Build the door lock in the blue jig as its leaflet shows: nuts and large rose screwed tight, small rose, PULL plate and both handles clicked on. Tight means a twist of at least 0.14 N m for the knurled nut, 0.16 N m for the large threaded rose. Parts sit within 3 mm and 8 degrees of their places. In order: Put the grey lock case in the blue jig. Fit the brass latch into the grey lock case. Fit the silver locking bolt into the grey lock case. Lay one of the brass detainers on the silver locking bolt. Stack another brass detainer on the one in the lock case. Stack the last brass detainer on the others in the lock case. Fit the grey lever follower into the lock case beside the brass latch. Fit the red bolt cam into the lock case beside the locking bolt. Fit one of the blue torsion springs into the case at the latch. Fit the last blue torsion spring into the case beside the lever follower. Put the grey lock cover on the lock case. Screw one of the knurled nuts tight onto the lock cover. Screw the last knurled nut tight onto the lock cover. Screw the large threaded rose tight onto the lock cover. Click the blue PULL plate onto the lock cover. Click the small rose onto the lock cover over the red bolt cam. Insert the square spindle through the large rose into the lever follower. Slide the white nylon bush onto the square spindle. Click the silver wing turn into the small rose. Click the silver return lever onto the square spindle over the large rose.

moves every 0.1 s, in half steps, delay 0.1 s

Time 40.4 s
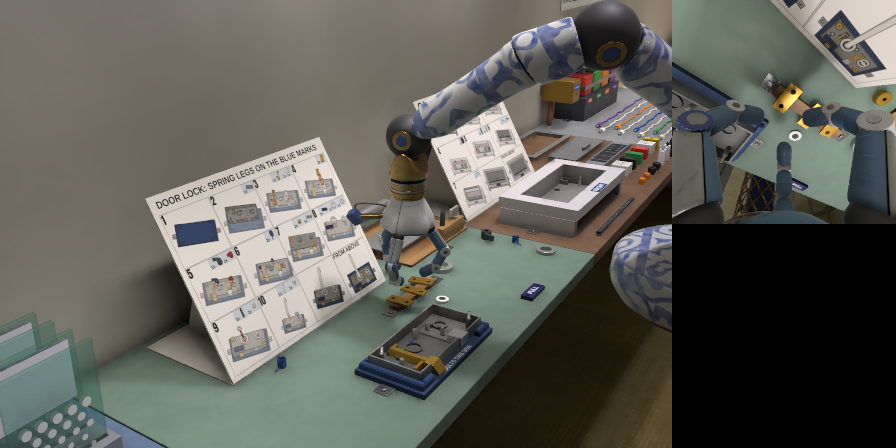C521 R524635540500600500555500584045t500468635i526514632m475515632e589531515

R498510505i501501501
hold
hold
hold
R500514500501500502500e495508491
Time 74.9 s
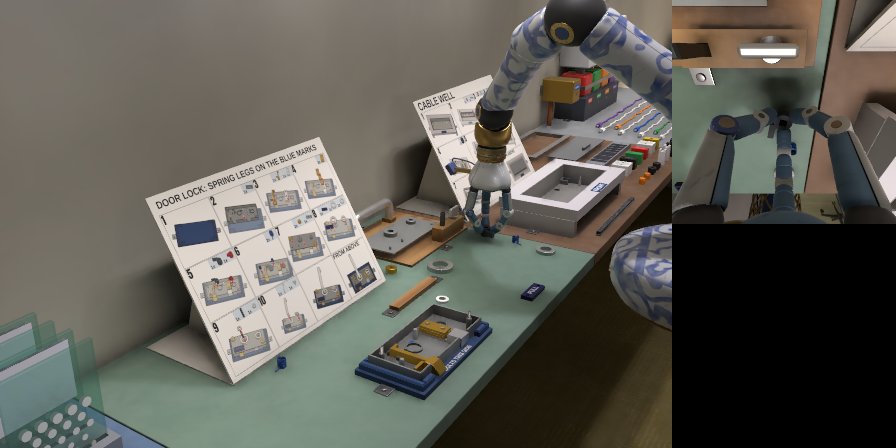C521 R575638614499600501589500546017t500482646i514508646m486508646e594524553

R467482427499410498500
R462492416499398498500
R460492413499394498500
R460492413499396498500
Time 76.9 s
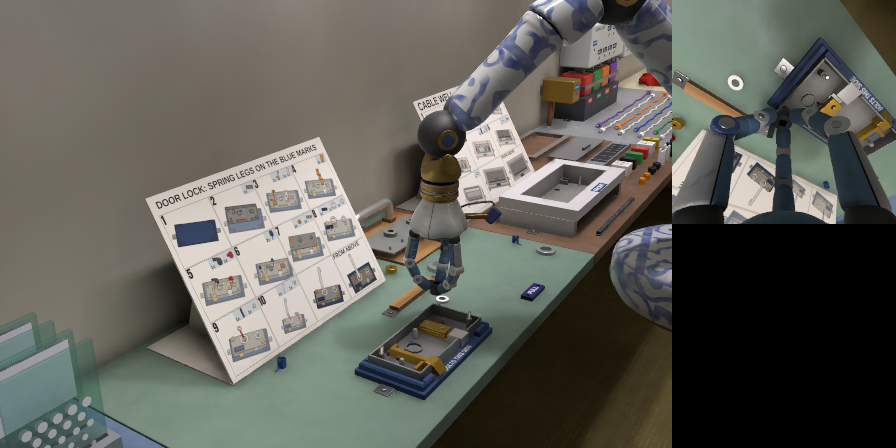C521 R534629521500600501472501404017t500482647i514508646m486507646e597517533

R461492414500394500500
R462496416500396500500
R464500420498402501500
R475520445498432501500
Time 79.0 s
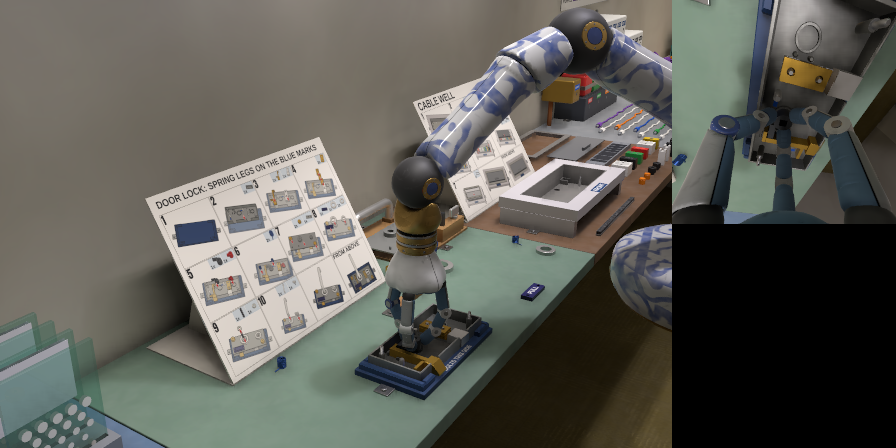C521 R524640498500600500562500422017t500482646i514507646m486508646e585533528

Rt500504498i495497498m505497498
Rt500501500i499500500m501500500
Rt500499500i501500500m499500500
Rt500498500i501501500m499501500
Rt500498500i502501500m498501500
Rt500497500i502501500m498501500
Ri502501500m498501500
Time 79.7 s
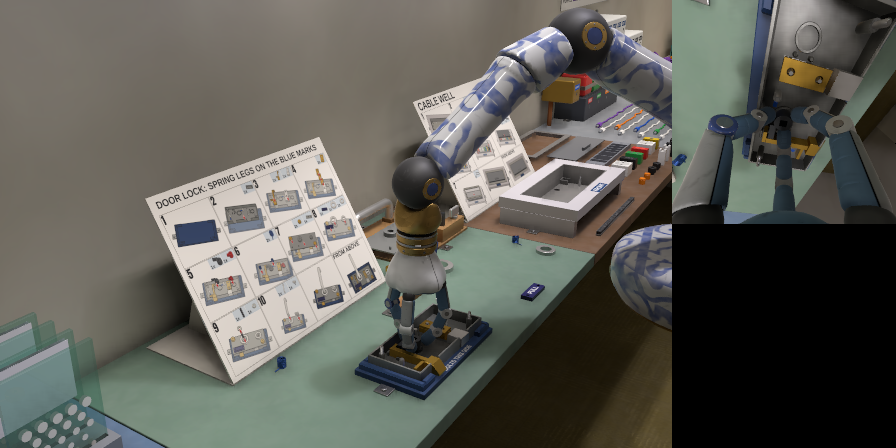C521 R524640498500600500562500422023t500480646i517509647m483510647e585533528

Rt500497500
hold
Rt500497500
hold
Rt500497501
R500498500
R500494500
R500494500t500497501
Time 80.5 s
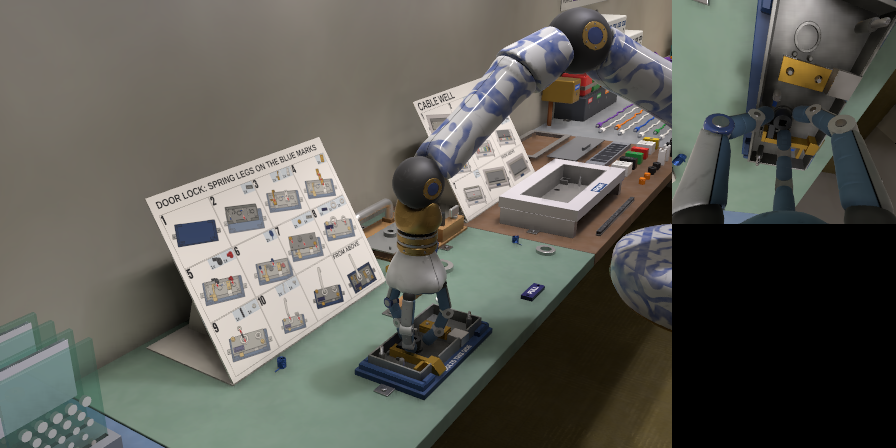C521 R524640498500600500562500422026t500478646i518510647m482510647e586533528

hold
hold
R500472500
R500446500
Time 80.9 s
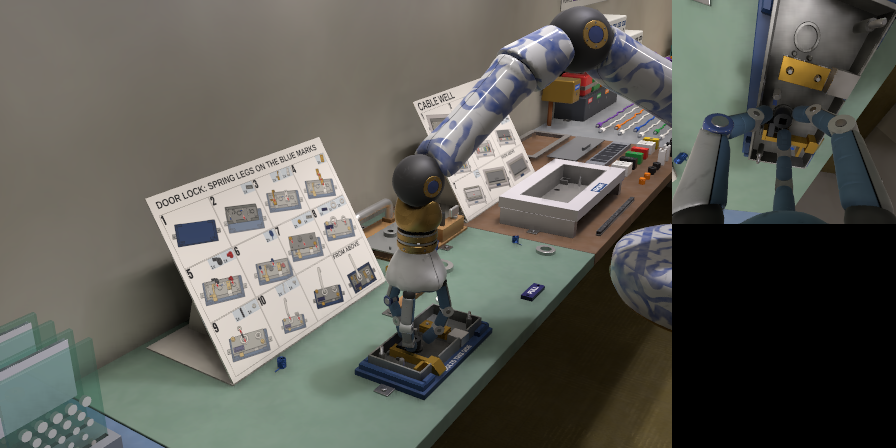C521 R524637498500600500562500422027t500476647i518510647m482510647e586532529

R501438502t500501500i501501499m499501499e521470498
R501446502t500502500i501501500
R499468498t500502500i501501500m499501500
R500488500
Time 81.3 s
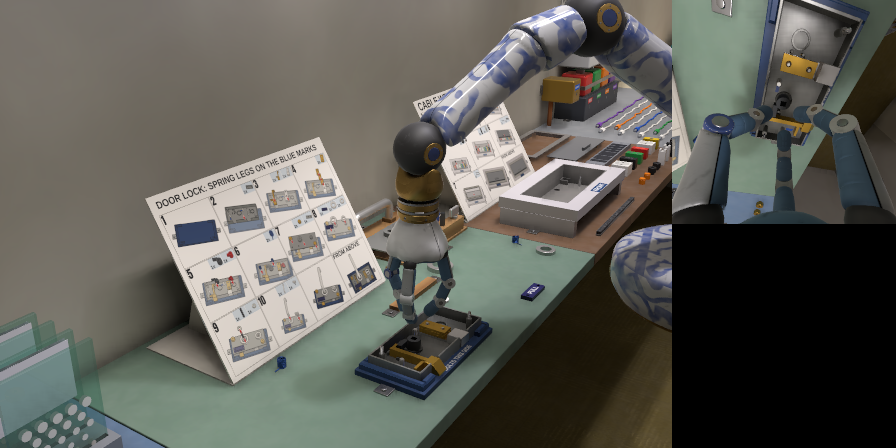C521 R524626498500600500562500422028t500477647i519510647m482511646e590526529

hold
R500500500
B500501500
B503507500
B508519500
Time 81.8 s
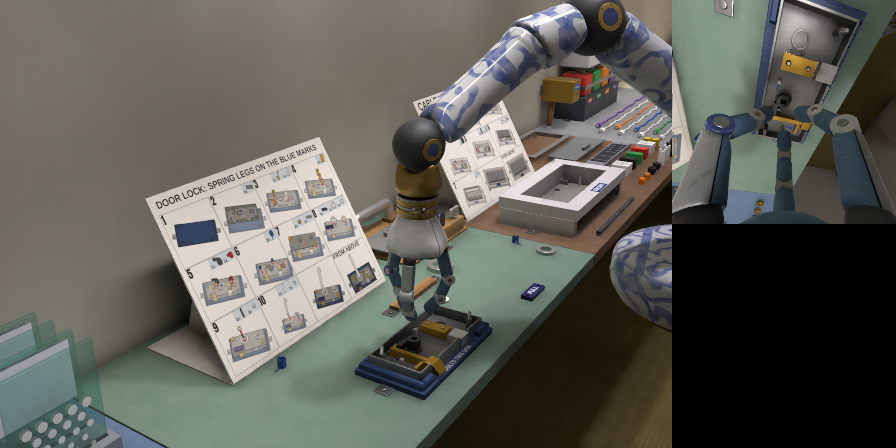C521 R524626498500600500562500422028t500478647i519511647m481511647e589527528

B514531501
B518541501
B521549501
B524554501
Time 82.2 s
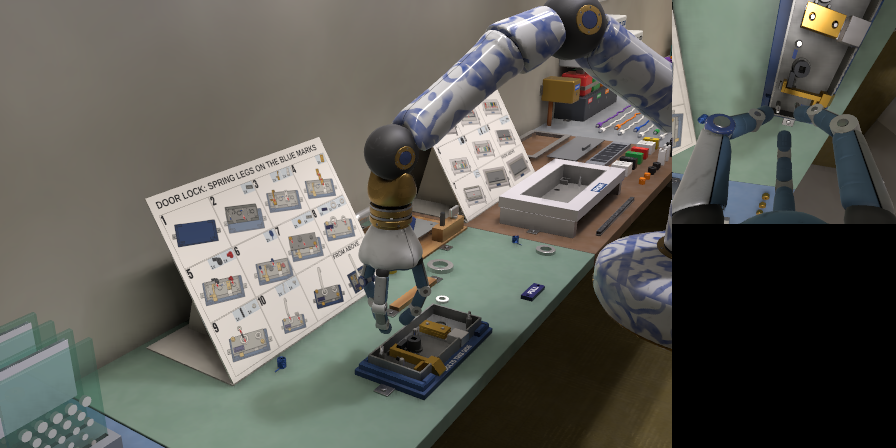C521 R507626483500600500563500422028t500478647i519511647m481511647e575527516

B524554502
B523553502
B520546501
B516536500
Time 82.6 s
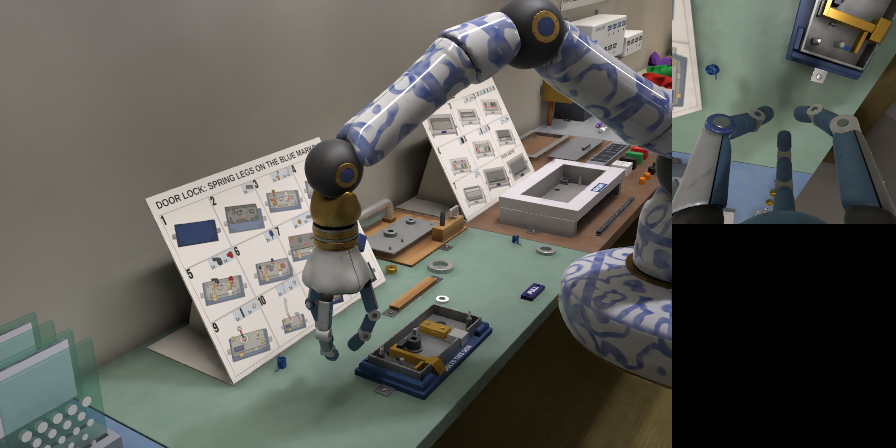C521 R489626467500600500563500422028t500478647i519511647m481511647e556527500

B511524500
B505511501
hold
hold
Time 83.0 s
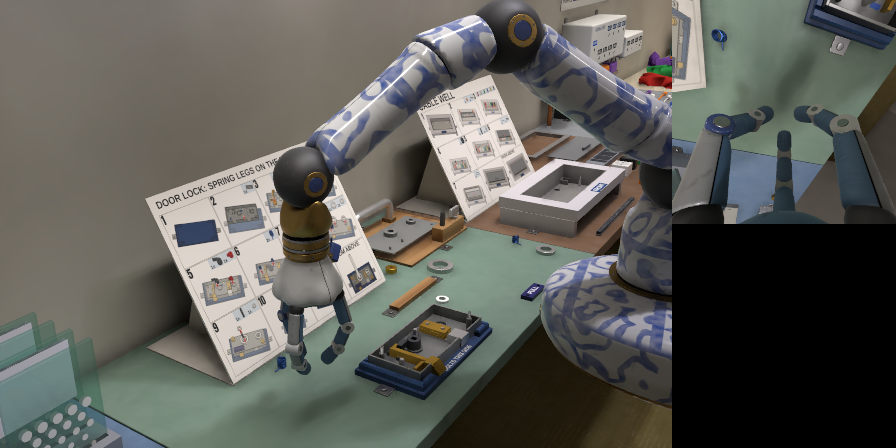C521 R486626464500600500563500422028t500478647i519511647m481511647e551527495

hold
hold
hold
R508486523498510501500
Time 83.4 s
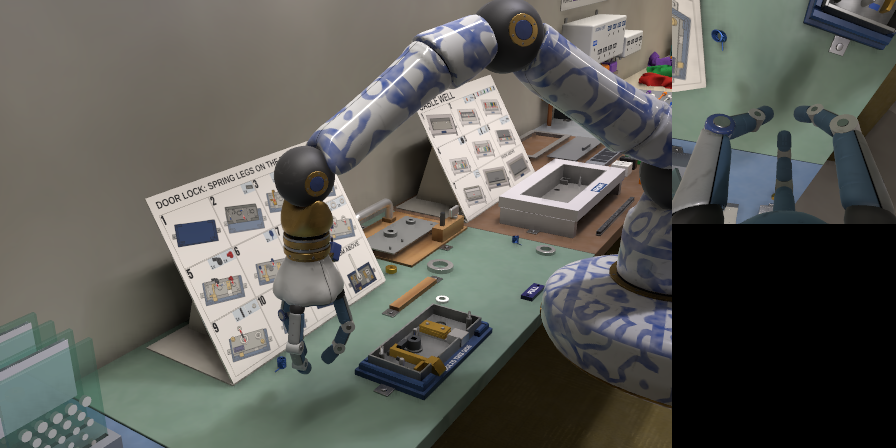C521 R485626464500600500563500422028t500478647i519511647m481511647e551527495

R518474550498524501500
R530472581496540502500
R538476604494552501500
R541478619494558501500
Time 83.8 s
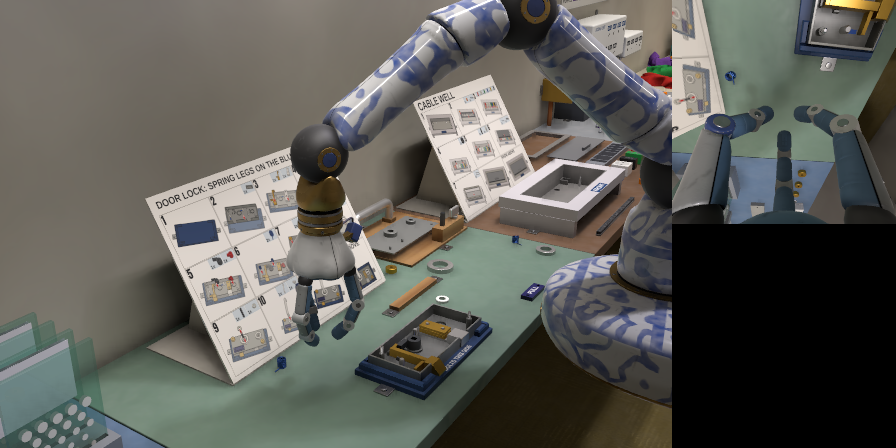C521 R491621481498600497539498408028t500478647i519511647m481511647e559517504

R542480620493560499500
R544480619493560499500
R544480619492558498500
R542480620492558498500
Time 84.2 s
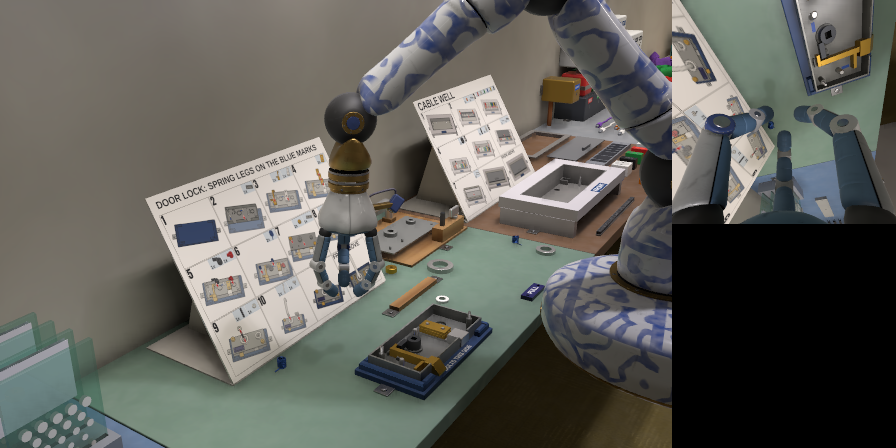C521 R500617507495600493495492400028t500478647i519511647m481511647e570509514

R543480622494560497500
R545480621494558497500
R543480618491558496500
R543480622491560496500
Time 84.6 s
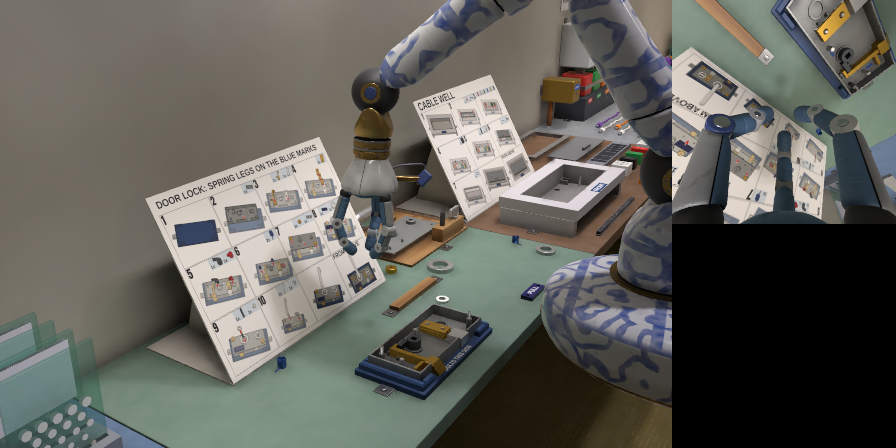C521 R509612533493599489452487413028t500478647i519511647m481511647e578505522

R543482622491558496500
R541482619491556496500
R539482622490556494500e504512537
R519486624491544496500e488526545
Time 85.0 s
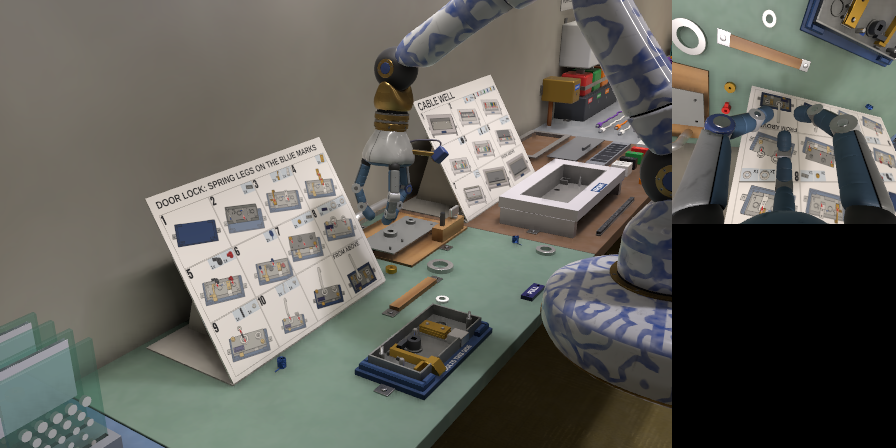C521 R518608563490598485417483446028t500478647i519511647m481511647e582506530

R497494622494528497500
R483514611499514498500
R474534591
R478554557
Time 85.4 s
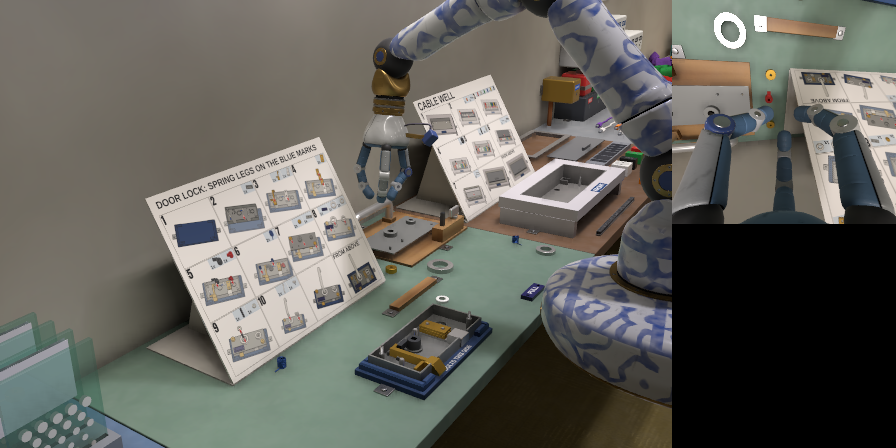C521 R514611583490598483412484455028t500478647i519511647m481511647e575517543

R488570525
R497572506501500502500
R497568499
R499564498
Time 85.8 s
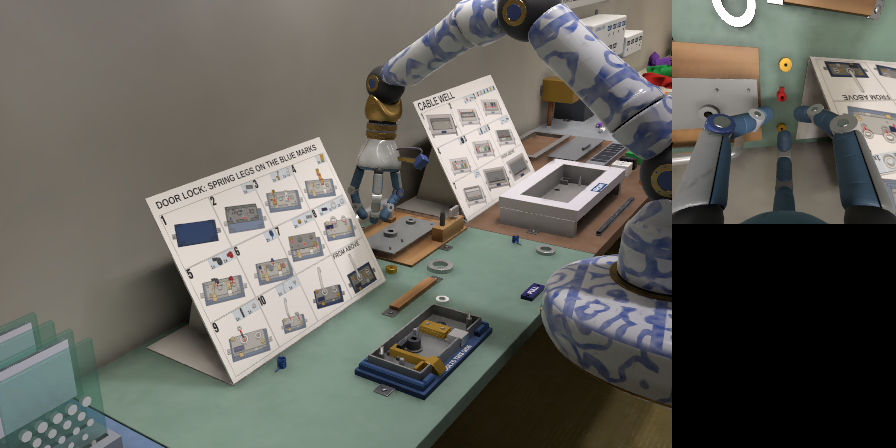C521 R513625586490598483412483455028t500478647i519511647m481511647e571525548

R499554498
R499532498
hold
hold
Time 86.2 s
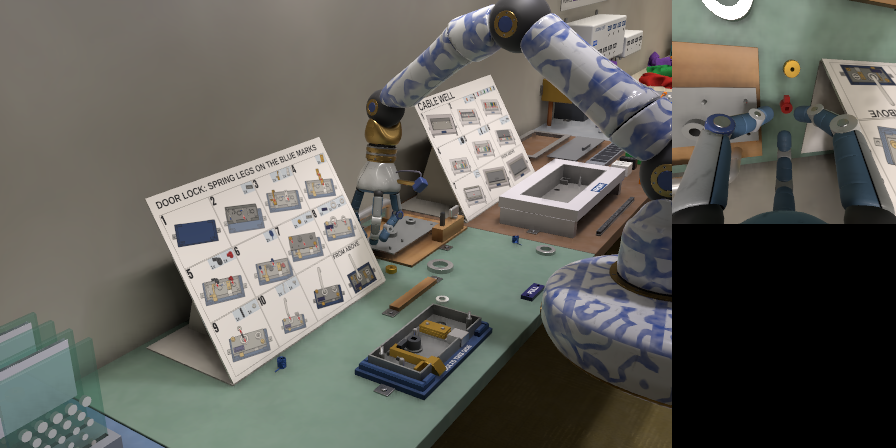C521 R513633586490598483412483455028t500478647i519511647m481511647e569528550

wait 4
R500498500
hold
hold
hold
R492514493
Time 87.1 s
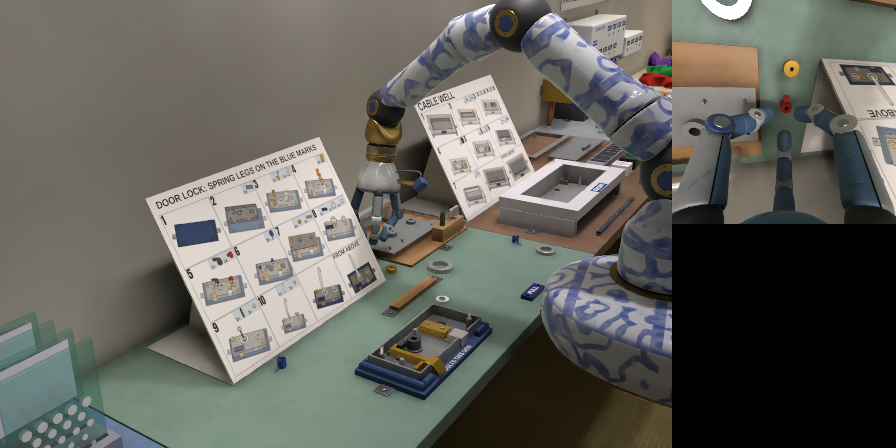C521 R513633586490598484412483455028t500478647i519511647m481511647e569528550

R484528488502502499500
R485534490
R494532494
R499528498
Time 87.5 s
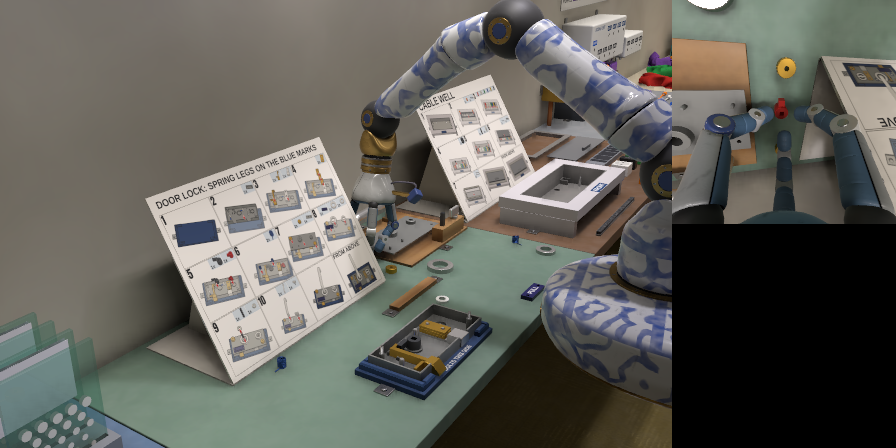C521 R510640584490598484412484455028t500478647i519511647m481511647e566531550

R499526498
R500516500
hold
hold
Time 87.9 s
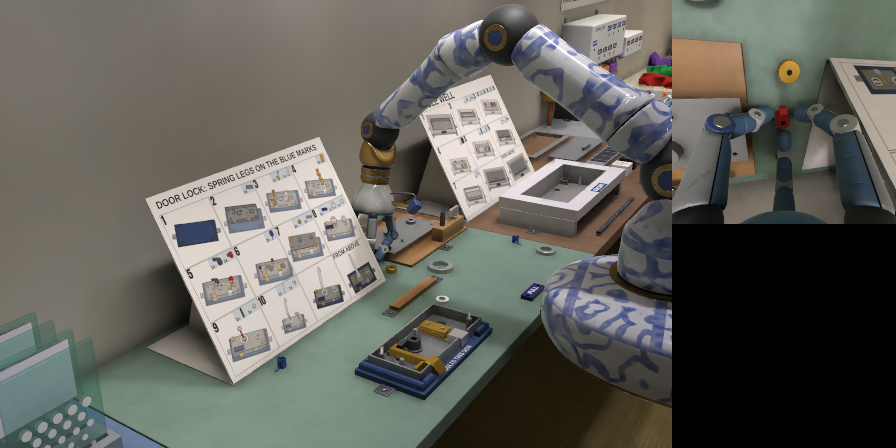C521 R510643584490598484412484455028t500478647i519511647m481511647e565533551

R500500500
Rt500503500i497499500m502498500
Rt500505500i496498500m504497500
Rt500505500i496497500m504497500
Rt500505500i495497500m505497500
Rt500505500i495497500m505497500
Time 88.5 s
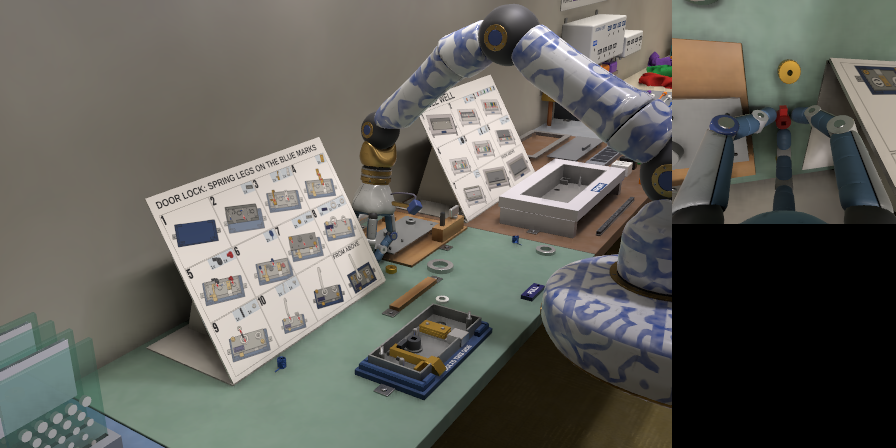C521 R510643584490598485412484455018t500483647i515508647m485508647e565533551

Rt500505500i495497500m505497500
Rt500502499i497498498m503498498
Rt500505497i493496496m507496496
Rt500508495i489494493m511494493
